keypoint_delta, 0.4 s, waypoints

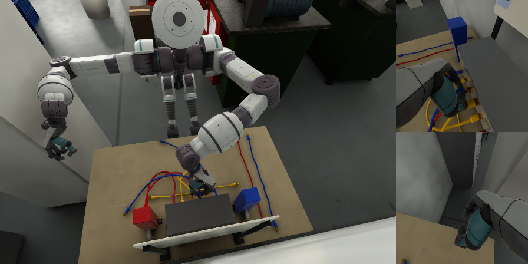R -616 863 416, 44 79 -43, -90 41 -16, 16, tips 24 33 133, 25 84 135, 9 54 93. L 31 927 261, -26 88 -38, -93 -34 -16, 2, tips 25 -41 133, 27 -71 135, 9 -56 78. Base. Camera 1069, 2 83 56, 100 -3 0

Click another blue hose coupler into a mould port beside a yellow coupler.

R500500499504499501496503500t500499500i500501499m500500500 L500501500505502500497499499t503483492i504518489m500500500 B500500500
